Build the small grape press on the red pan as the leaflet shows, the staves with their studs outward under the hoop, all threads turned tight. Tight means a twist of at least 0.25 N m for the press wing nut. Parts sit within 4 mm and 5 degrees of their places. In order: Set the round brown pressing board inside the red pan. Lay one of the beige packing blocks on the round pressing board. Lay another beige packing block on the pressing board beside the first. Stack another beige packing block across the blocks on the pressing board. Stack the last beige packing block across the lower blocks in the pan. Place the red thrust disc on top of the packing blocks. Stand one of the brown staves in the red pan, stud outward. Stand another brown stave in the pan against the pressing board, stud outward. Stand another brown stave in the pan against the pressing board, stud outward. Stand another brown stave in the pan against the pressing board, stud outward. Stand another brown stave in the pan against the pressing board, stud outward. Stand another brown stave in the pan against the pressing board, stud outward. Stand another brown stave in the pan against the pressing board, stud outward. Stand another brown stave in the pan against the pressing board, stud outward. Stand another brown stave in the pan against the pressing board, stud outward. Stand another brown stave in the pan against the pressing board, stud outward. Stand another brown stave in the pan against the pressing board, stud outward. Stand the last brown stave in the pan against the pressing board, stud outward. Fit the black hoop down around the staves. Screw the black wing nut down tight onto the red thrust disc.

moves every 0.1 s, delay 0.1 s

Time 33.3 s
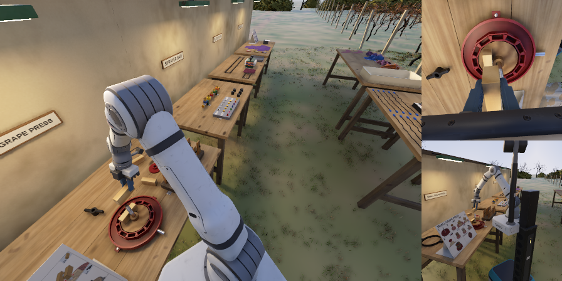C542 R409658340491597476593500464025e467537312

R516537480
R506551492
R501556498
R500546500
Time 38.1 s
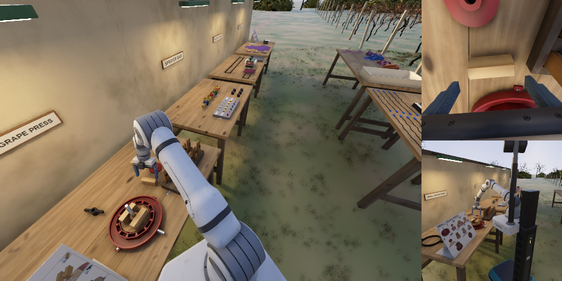C542 R408694382495597475599500484106e455575344

R499529500
R500525499
R500516500
R500507500
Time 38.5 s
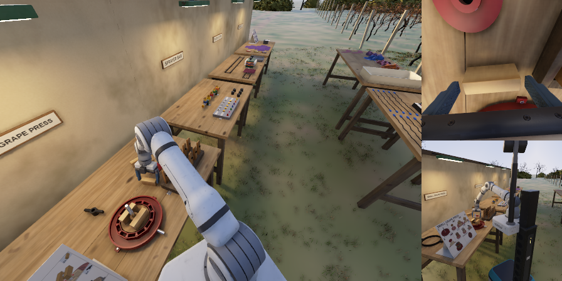C542 R408704382497597474599499484106e453582346

hold
hold
R500499500500500500460
R500500500500500500460
R500500500500500500460
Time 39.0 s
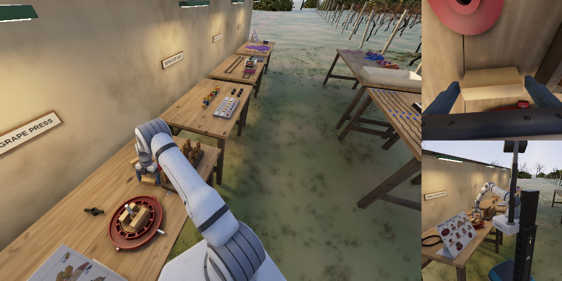C542 R407706382496597474599500484105e453584346

R501500499500500500460
R501499500500500500460
R500499500500500500490
R500500500500500500490
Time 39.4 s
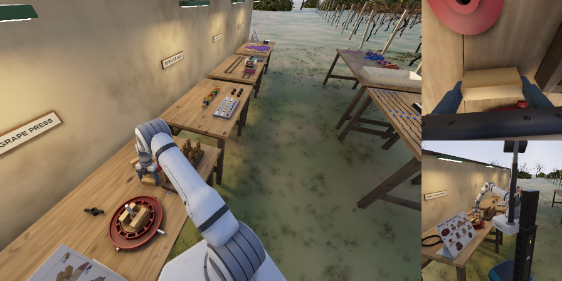C542 R408706382496597474599500484087e453584346

R500500499500500500490
hold
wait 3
R500491500
R500482498
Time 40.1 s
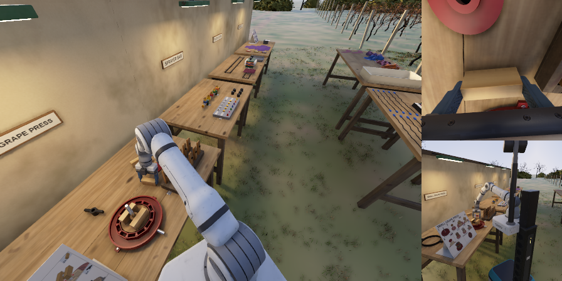C542 R408706382496597474599499484087e453584346

R501470489500502500500
R501464478500503500500
R501464463500505500500
R502469451500506500500
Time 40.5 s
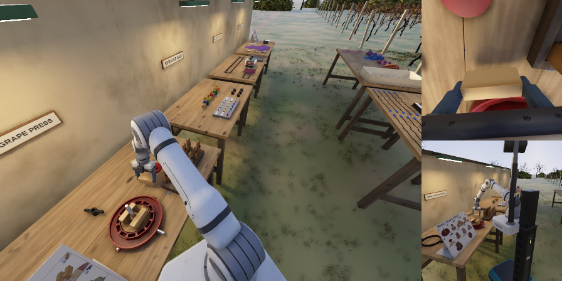C542 R408692373495597475598500480087e455569339

R503472445499507500500
R503473443499507500500
R503474444499507500500
R503475445500507500500
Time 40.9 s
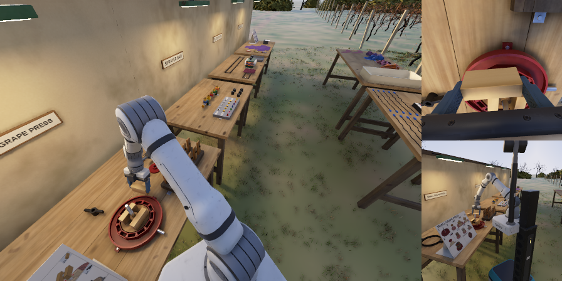C542 R409682354493597475596500472087e457556329

R502482452500507500500
R502491462499505500500
R501503476499503499500
R500510487
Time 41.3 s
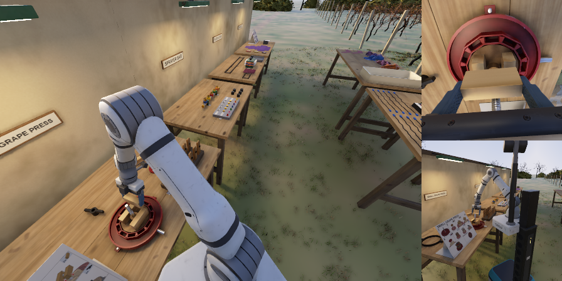C542 R410676336491597476593500464087e459544317

R500510495500501500500
R500504499
hold
hold
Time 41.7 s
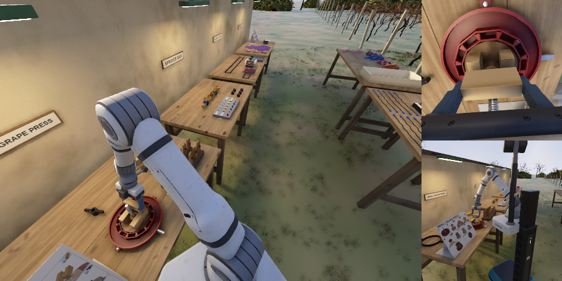C542 R410679333491597476593499462087e457545316

R500505500
R500511501
R500513501
R500511501
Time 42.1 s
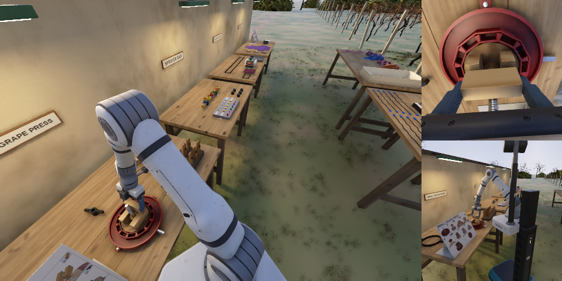C542 R410682334491597476593499462087e456547317

hold
R500502500
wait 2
R500500500500499500510
hold
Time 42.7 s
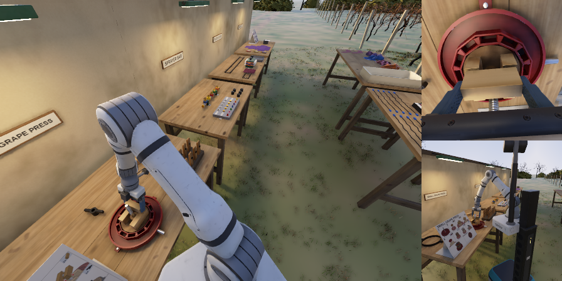C542 R410684334491597476593499462087e455549318

hold
hold
hold
hold
R500492500
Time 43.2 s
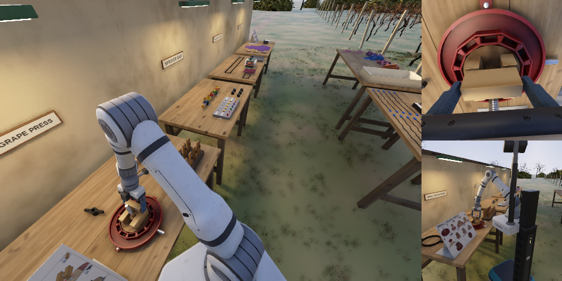C542 R410684334491597476593499463097e455549318

R500483501
R499475505501498500500
R496473513503495499509
R491482528506490498500
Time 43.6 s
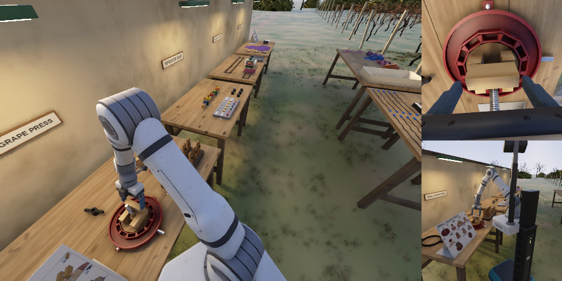C542 R409677335492597477594500465097e458545317

R487495541508485497500
R483504551510481498500
R481507556511479499500
R480508557512478499500
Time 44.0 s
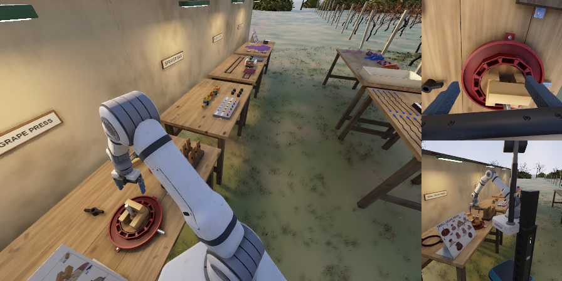C542 R403675352498599487599500487106e456548319

R480508557513478500500
R479508557513478501500
R479508557512479502500
R478508557512479503500
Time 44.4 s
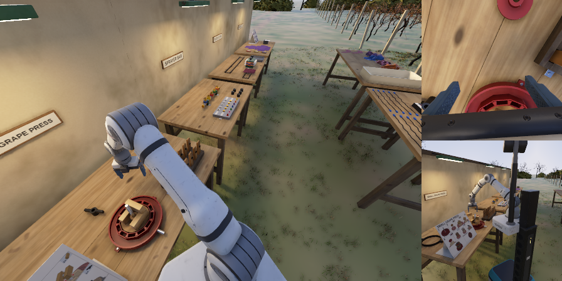C542 R395678376500600504598499518106e451559327

R477508557512478504500
R477507557512478505500
R477507557511478506500
R477507556511478507500
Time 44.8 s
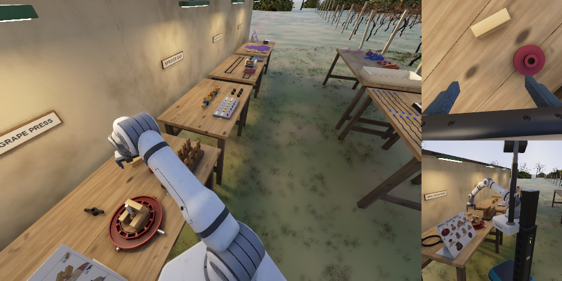C542 R386682399491598518588500547106e448571335

R477509555510479507500
R480514546508482507500
R484519535506486506500
R491521521504491504500
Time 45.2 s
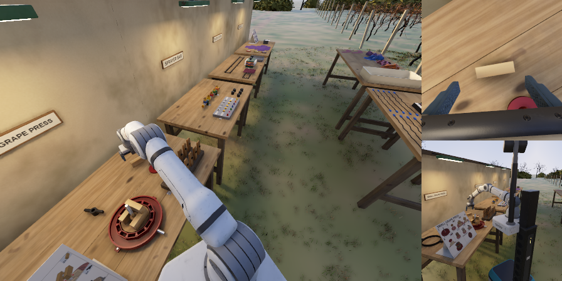C542 R377687420477594525572500569106e448587343

R496519510
R498512502501499501500
hold
hold
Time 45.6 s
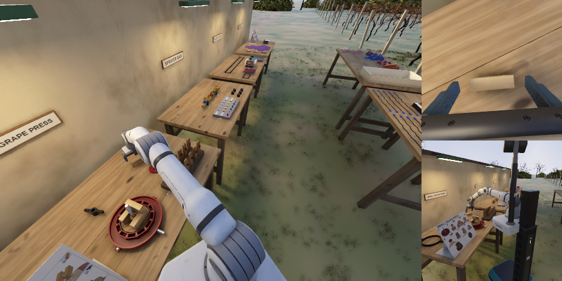C542 R376693424473593526568500573106e448597347

R500499500
R500501500
R500506500
R499512500
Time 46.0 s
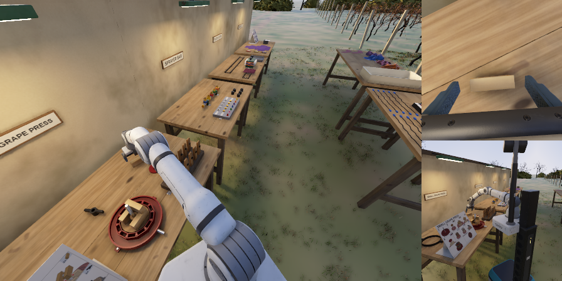C542 R375693424473593526568500573106e448597347

R499522501
R499529500500499500500
R500526500
R500516500
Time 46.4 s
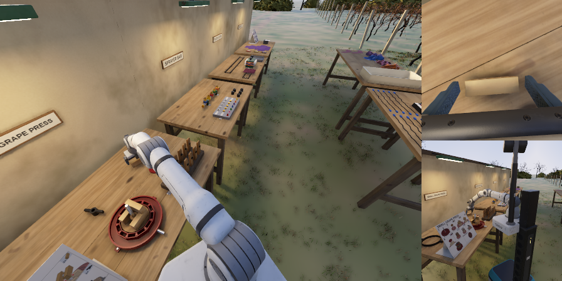C542 R375703424473593525568500574106e447604348

R500507500
hold
hold
R500499500500500500460
R500499500500500500460
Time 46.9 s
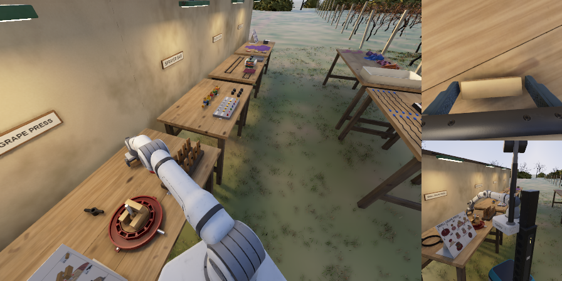C542 R375706424473593526568500574106e447608348

R500500500500500500460
hold
R501500499500500500460
R501499499500500500460
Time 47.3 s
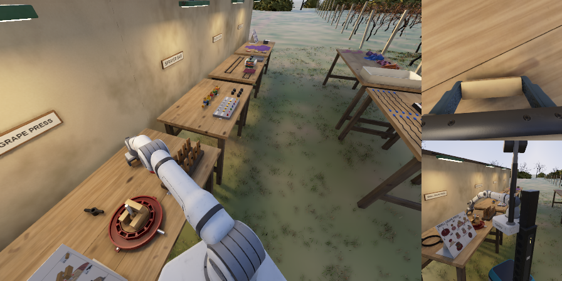C542 R375706424473593526568500574088e447608348

R500499500500500500490
R500499500500500500490
R500500500500500500490
hold
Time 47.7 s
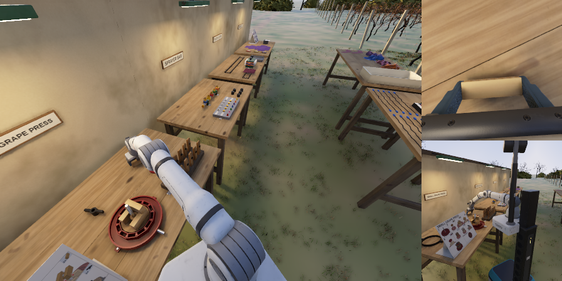C542 R375706424473593525568500574087e447608348

hold
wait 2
R500490499
R501480497500499500500
R503468489500494500500
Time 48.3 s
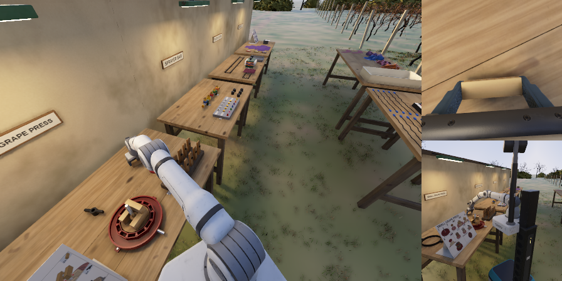C542 R375705424473593525568500574087e447607348

R506464477500488500500
R509464463500480500500
R512470451500474500500
R514475446500471500500
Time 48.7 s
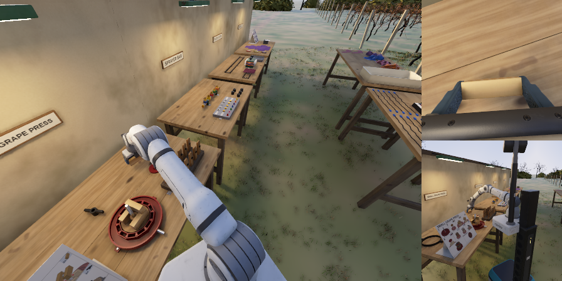C542 R378690413468592520551499586087e451581343

R514476444499471500500
R514476444499470499500
R515475444499470499500
R515475445499470500500
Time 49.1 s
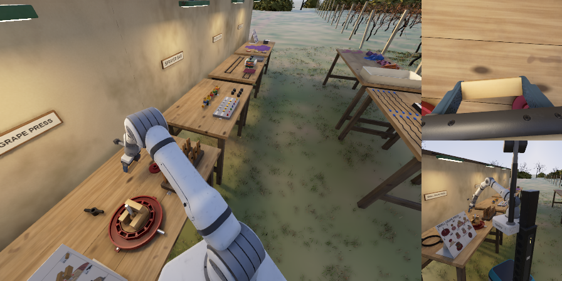C542 R383681393463593507517499599087e454567337

R515476445499470500500
R515476444500470500500
R516476444500470500500
R517475444499470499500
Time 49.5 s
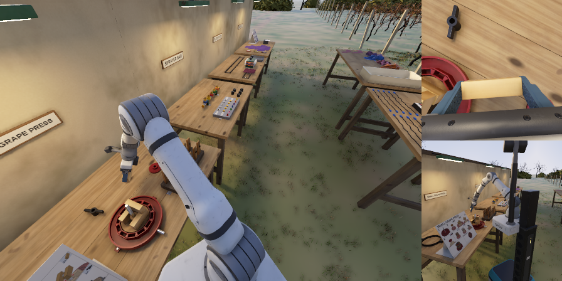C542 R389671370463593491475499597087e459552328

R516476445499470499500
R516478445499470499500
R517481444500469500500
R518487443500469500500
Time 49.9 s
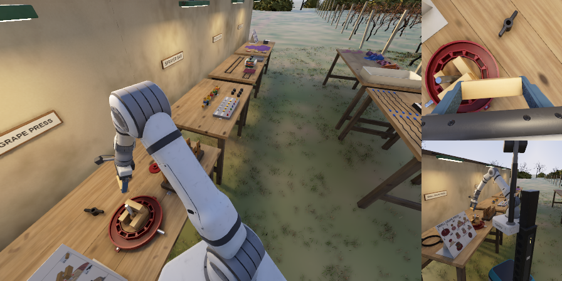C542 R396662348471593477438500578087e464542318

R517495445499470499500
R514507454499474499500
R511519466499481499500
R507536480500489500500
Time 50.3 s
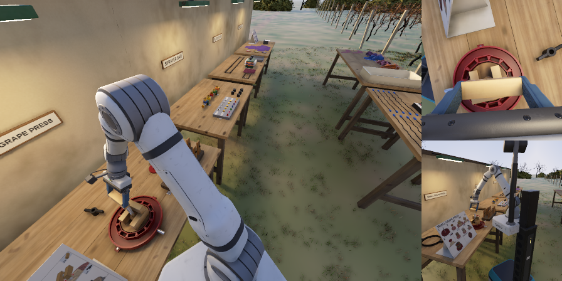C542 R403659326482593467412500547087e465536309

R502547491500495500500
R500543498
R500529501
R501513501
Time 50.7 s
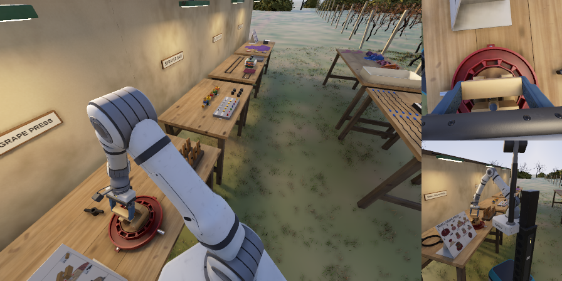C542 R405676320487593465407501537087e457544312

hold
R500500500
hold
R500500499
R499505499
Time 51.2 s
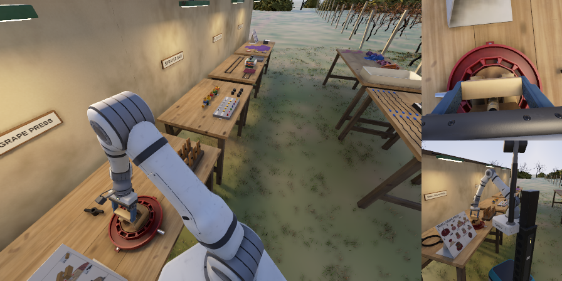C542 R405679321486593465407500538087e455546314

R499510499
R499512500
R500510500
R500506500
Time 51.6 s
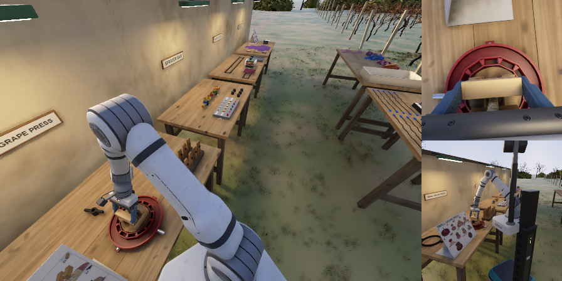C542 R404683321486593465407501537087e453548315

hold
hold
R500501500500500500510
hold
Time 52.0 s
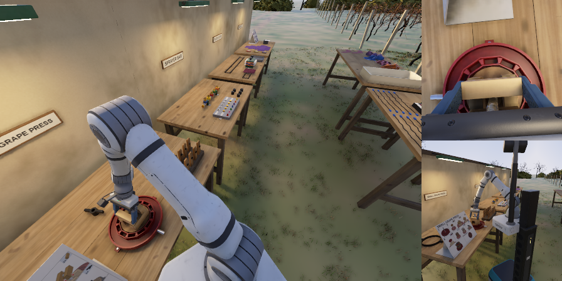C542 R404684321486593465407500538087e452549315

hold
hold
hold
hold
R501491500
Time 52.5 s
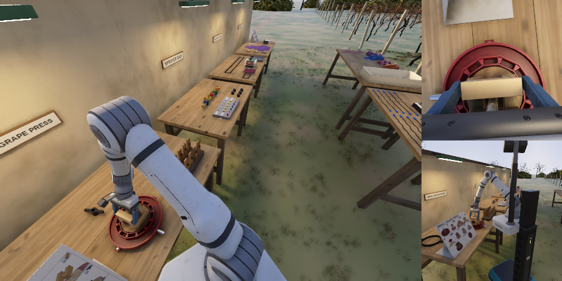C542 R404684321486593465407500538097e452549315

R501481500
R501465504501500500500
R500454509502500500460
R501456520502500499460
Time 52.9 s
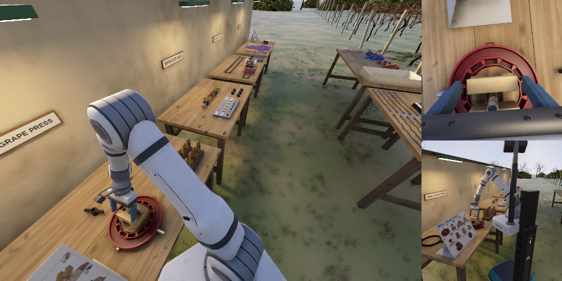C542 R404674322486593466407500538097e456545313

R502469530503500498460
R502489543505500498461
R501504552506500498500
R502514558506500497500
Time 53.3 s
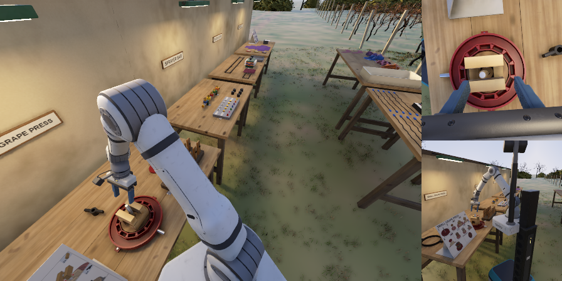C542 R405664336488595471407500537067e463540313

R502517560507500497500
R503518561507500497500
R503518560507500497500
R503519561508500497500
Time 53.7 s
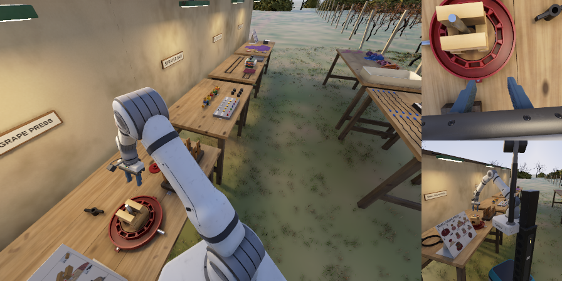C542 R406671360492598479407501537050e460548324

R502519561508500498500
R502518560508500498500
R502518560507500498500
R502518560507500497500
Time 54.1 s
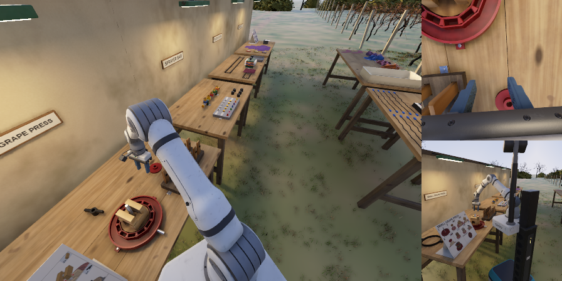C542 R407679385496599489407500537050e458560336

R502519559507501497500
R501523551507501498500
R501526539506500499500
R500526523
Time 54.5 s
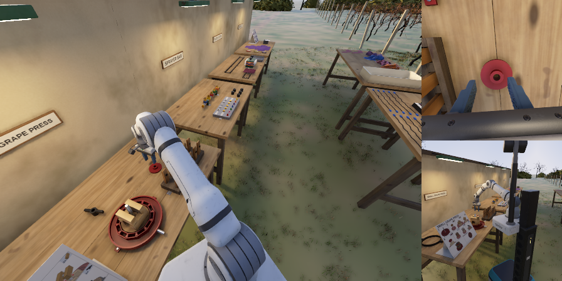C542 R408687407499600498408500538050e457576346

R500521510
R500512502501500500500
R500504500
hold
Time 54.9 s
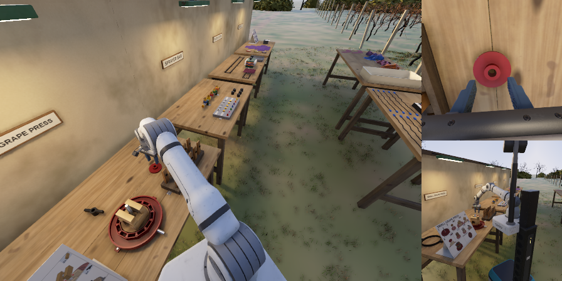C542 R408695412500600500407500538050e456585350

hold
R499506499
R498514499
R499526499
R499532500
